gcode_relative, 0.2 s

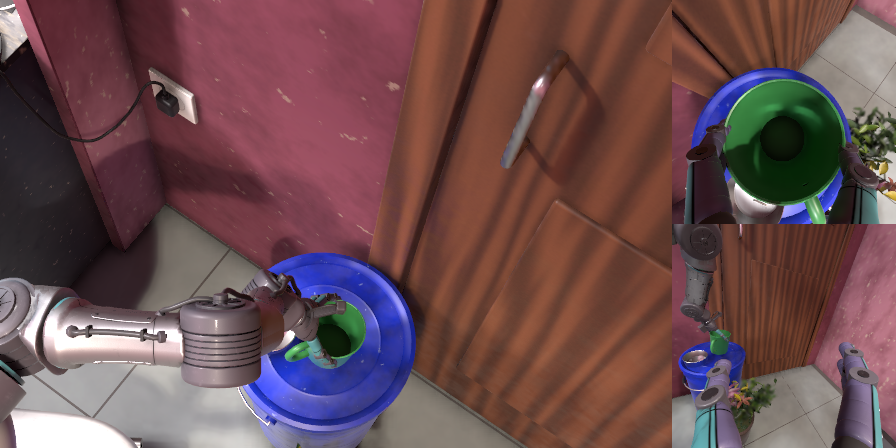R 304 -15 745, 49 87 -7, 85 -45 27, 83, tips 0 -50 96, 8 49 97, -8 49 97. L 266 461 530, 41 34 -85, 57 -82 -5, 77, tips 0 45 97, 8 -45 97, -8 -43 97. Camera 460 81 1883, -19 35 -92, 82 57 5

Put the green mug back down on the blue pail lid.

T2 G91 G1 X2.8 Y-0.1 Z-20.5 A-0.4 B-3.0 C0.5 S62.4
